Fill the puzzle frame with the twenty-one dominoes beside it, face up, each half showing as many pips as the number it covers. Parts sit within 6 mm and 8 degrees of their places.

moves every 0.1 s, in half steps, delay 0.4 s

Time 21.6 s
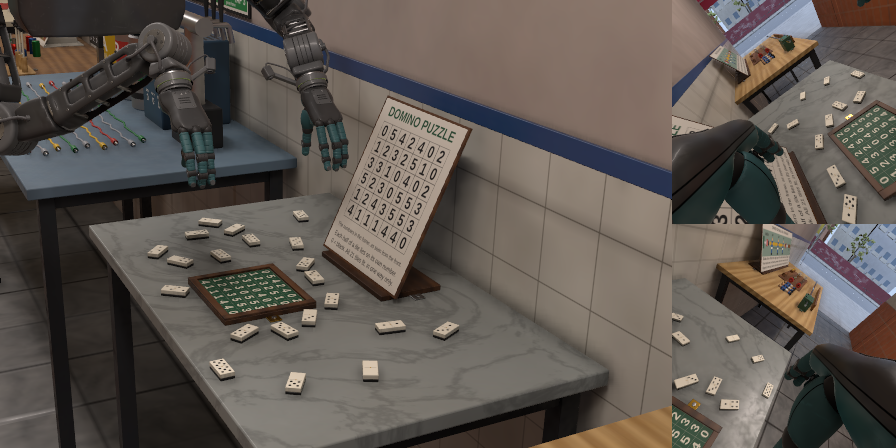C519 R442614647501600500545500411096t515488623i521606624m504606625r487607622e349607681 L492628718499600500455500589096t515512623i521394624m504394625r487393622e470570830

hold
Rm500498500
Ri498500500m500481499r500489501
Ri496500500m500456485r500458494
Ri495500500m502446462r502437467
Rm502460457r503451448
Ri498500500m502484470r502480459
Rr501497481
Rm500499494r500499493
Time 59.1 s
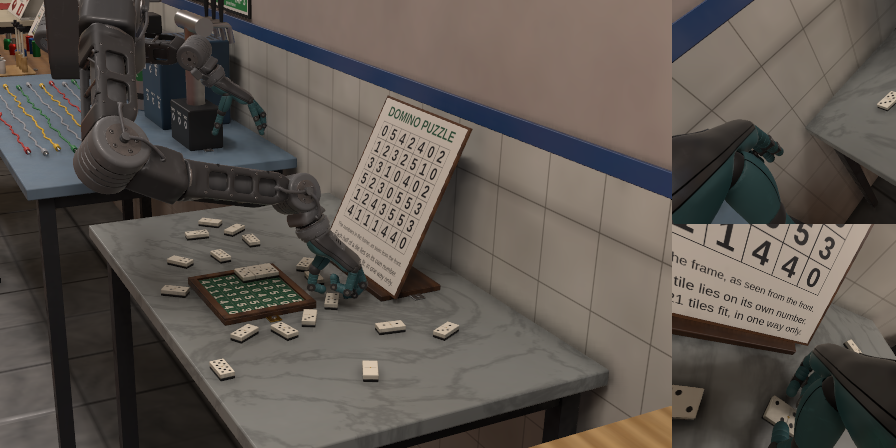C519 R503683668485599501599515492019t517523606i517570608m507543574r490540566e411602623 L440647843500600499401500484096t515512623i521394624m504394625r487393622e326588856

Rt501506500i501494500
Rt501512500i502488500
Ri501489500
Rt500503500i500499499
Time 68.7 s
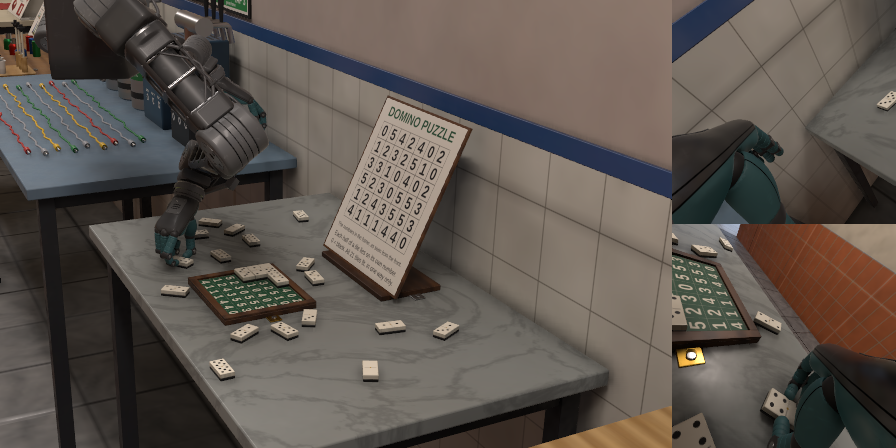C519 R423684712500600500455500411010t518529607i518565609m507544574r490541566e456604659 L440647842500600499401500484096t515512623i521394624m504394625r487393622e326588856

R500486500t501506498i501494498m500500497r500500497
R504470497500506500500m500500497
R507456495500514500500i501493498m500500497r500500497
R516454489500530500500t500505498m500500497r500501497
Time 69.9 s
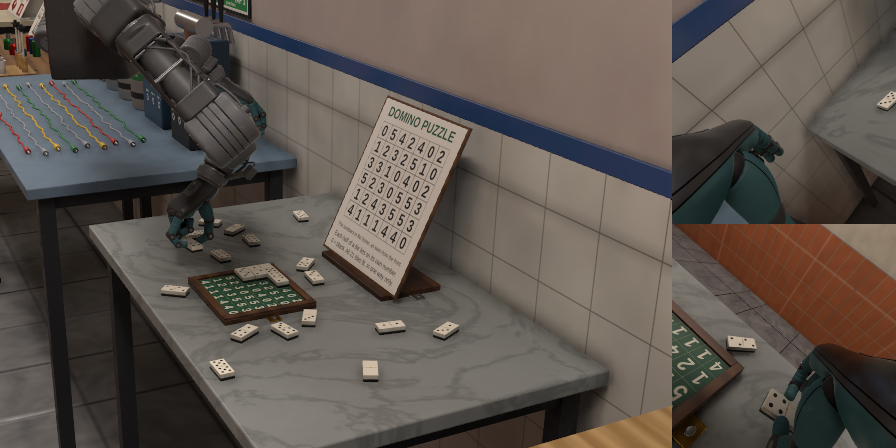C519 R431673707500600500416500445010t518528607i518564608m507544565r490542557e453595641 L440647842500600499401500484096t515512623i521394624m504394625r487393622e326588856

R543500468500582498500
R543500470500584500500
R545502470500584500500
R545502470500582498500
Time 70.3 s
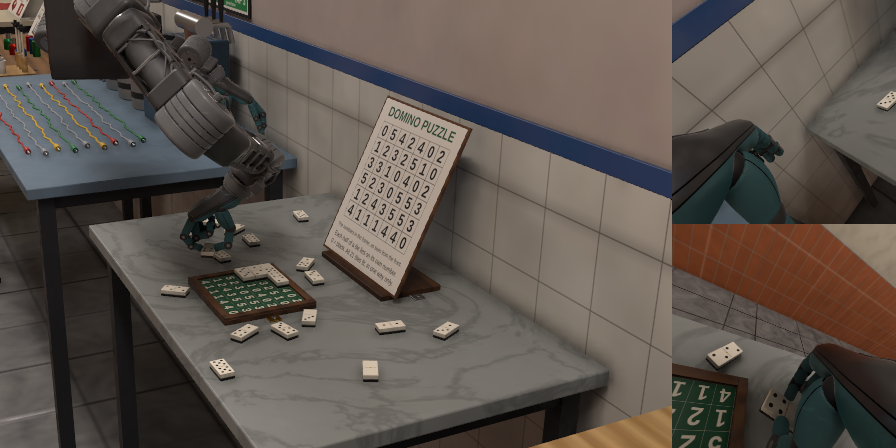C519 R441673700500600500400500505011t518528607i518564608m507545563r490543556e443587626 L440647842500600499401500484096t515512623i521394624m504394625r487393622e326588856

R543500470500582498500
R543500470500582498500
R543500470500582498500
R543500470502582498500
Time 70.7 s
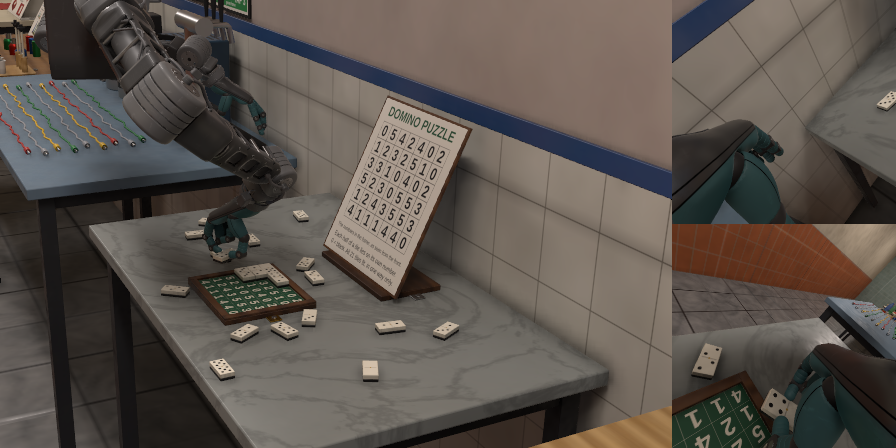C519 R451673693499600500423500564011t518528607i518564608m507545563r490543556e433578616 L440647842500600499401500484096t515512623i521394624m504394625r487393622e326588856

R541502470502580498500
R536502475500570498500
R529500481500558498500
R525500483500552500500
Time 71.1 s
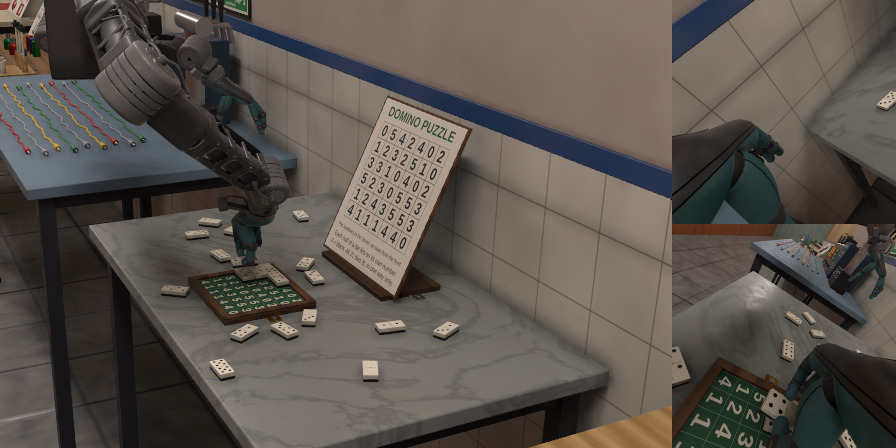C519 R461673686500600499475501597011t518528607i518564608m507545563r490543556e425569610 L440647842500600499401500484096t515512623i521394624m504394625r487393622e326588856

R522502486500544500500
R520502488500536498500
R516500489498532500500
R516500489500532500500
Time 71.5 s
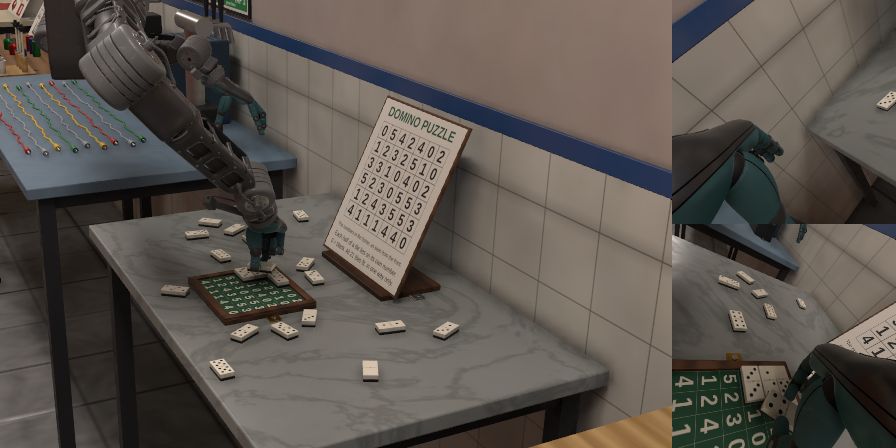C519 R469673680500600500528500596011t518528607i518564608m507545563r490543556e421563607 L440647842500600499401500484096t515512623i521394624m504394625r487393622e326588856

R518500489500532500500
R520502488500534500500
R524504486500540498500
R523506484500544498500e490514500
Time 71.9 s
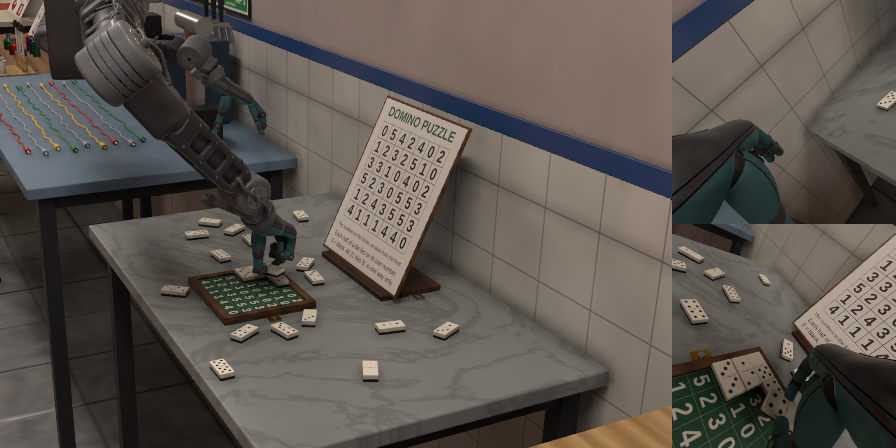C519 R473673677500600500555500584011t518528607i518564608m507545563r490543556e420562607 L440647842500600499401500484096t515512623i521394624m504394625r487393622e327588856

R524508486500542498500
R518514489500534500500
R515512493500522498500
hold
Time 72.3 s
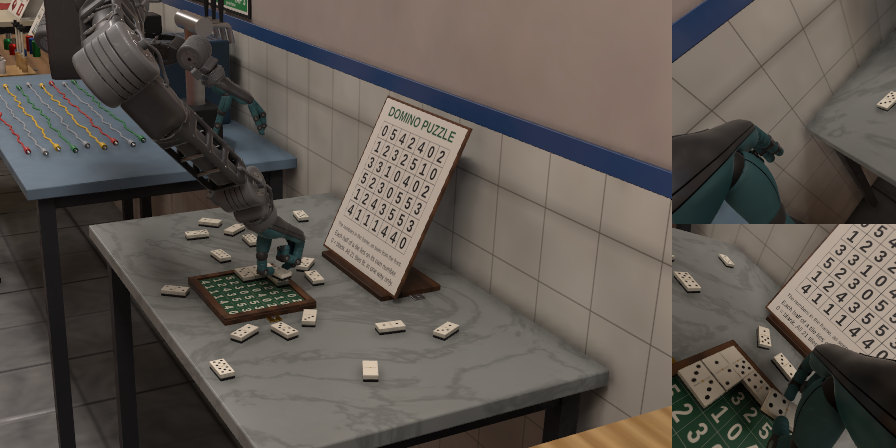C519 R477674675500600500575500566011t518528607i518564608m507545563r490543556e419563607 L440647842500600499401500484096t515512623i521394624m504394625r487393622e326588856

hold
hold
hold
R500504502501496504500
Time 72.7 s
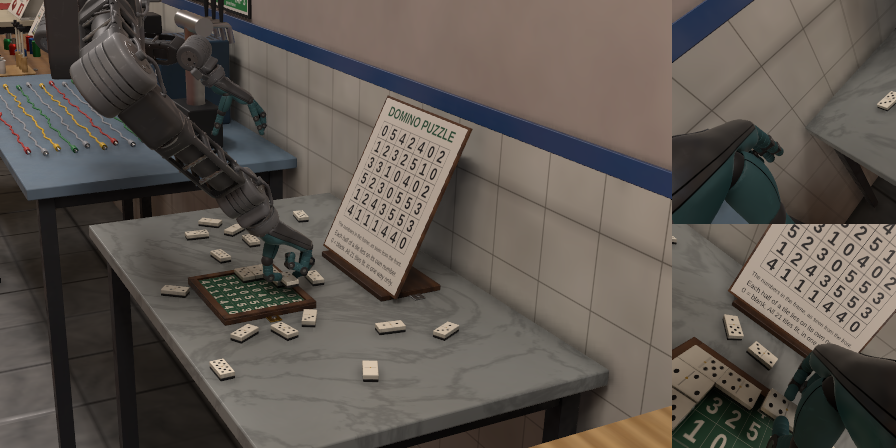C519 R481676672500600500589500546011t518528607i518564608m507545563r490543556e418567607 L440647842500600499401500484096t515512623i521394624m504394625r487393622e327588856

R501510504501494506500
R503512504t499505497
R500514502
R497510505
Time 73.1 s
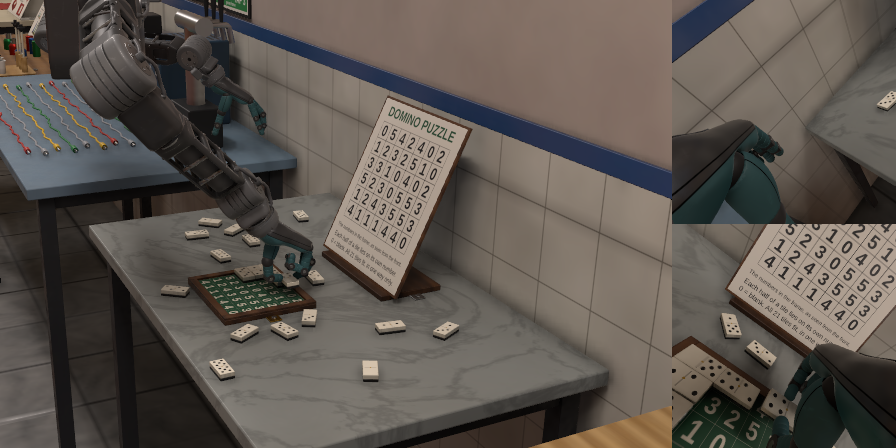C519 R481676672500600500589500545011t518528607i518564608m507545563r490543556e418567607 L440647842500600499401500484096t515512623i521394624m504394625r487393622e327588856

R497508509
R501508506
R502510502
R502508500
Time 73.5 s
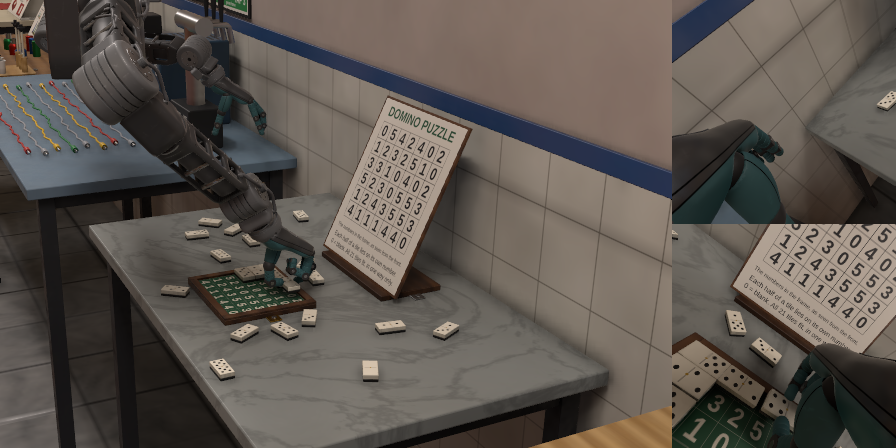C519 R481679673498600501588502547011t518528607i518564608m507545563r490543556e418570608 L440647842500600499401500484096t515512623i521394624m504394625r487393622e327588856

R502504502
hold
hold
hold
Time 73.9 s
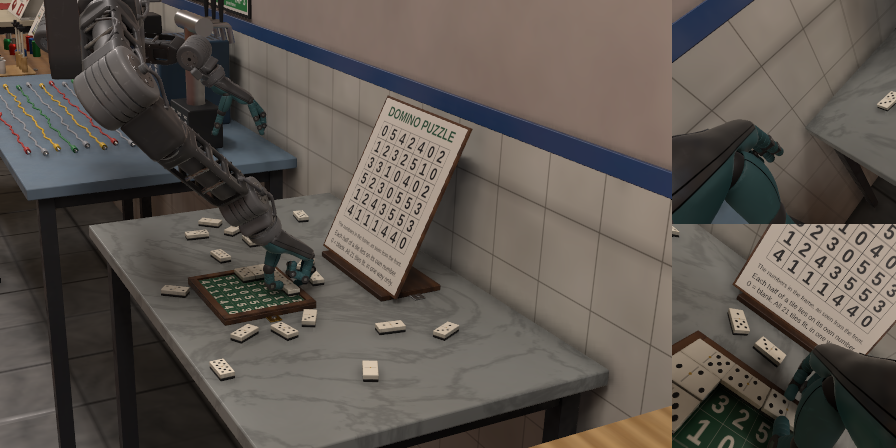C519 R482681674498600501588502547011t518528607i517564608m507545563r490543556e418572608 L440647842500600499401500484096t515512623i521394624m504394625r487393622e327588856

hold
Rt500502499i501496499
R502498500t501500500i500499500
R502496500t500498500i500502500
R500494502t499495500i499505499
R500490502t498494499i499507499m500499503r500499502
R502484500t499497500i499505500m500499506r500499505
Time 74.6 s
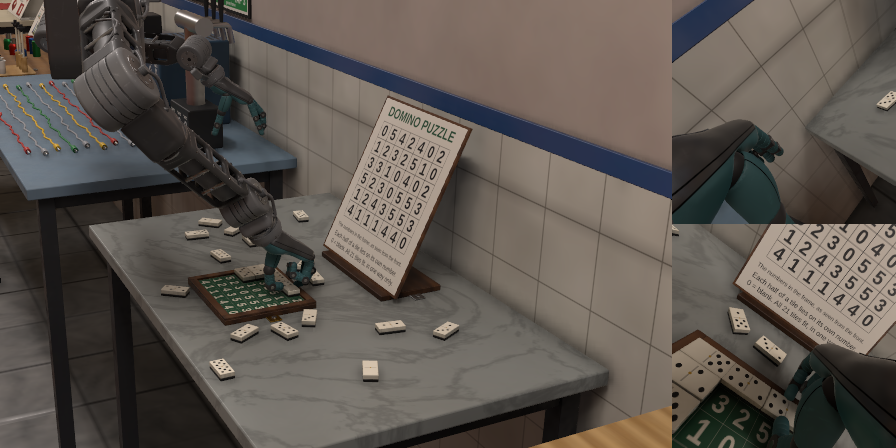C519 R482681674498600501588501547011t518528607i518564609m507545563r490543556e418572609 L440647842500600499401500484096t515512623i521394624m504394625r487393622e327588856

R507476495500504500500i500502500m500500506r500498507
R516472489500508500500t500501500m500500506r500498506
R537476477500518500500m499500505r500499505
R563480464500530500500m499500504
